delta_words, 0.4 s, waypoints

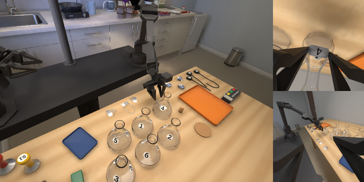R -350 297 431, 94 23 24, 27 -8 -96, 66. L 173 511 531, 30 86 -42, 81 0 59, 44. Camera 591, 6 67 74, 100 -9 0

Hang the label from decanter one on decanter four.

R right 0 L left 1 down 16 away 2 tipaway 0 close 2
